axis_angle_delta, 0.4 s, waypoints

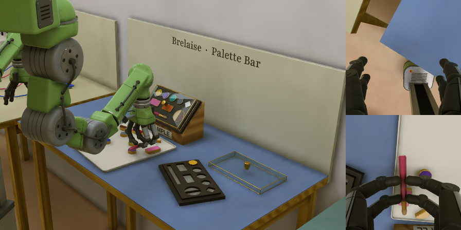R 472 -287 49, 0 0 -100, 48 88 0, 6, tips 19 -11 130, 18 11 130, -18 11 131, -18 -11 131. L 587 243 107, 0 0 -100, 0 -100 0, 126, tips 18 74 147, 18 -74 147, -18 -74 147, -18 74 147. Base. Camera -905 -784 772, 89 25 -38, 27 -96 1

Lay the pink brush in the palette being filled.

right position: -2.3 -4.1 0.0; rotation: -0.01 -0.01 -1.00 30.5; gripper: 0.0; thumb: 0.0 0.4 -0.3; index: 0.0 -0.8 -0.5; middle: 0.0 -0.9 -0.6; ring: 0.0 0.9 -0.5
left position: 0.0 0.0 0.0
base: 0.0 0.0 0.0
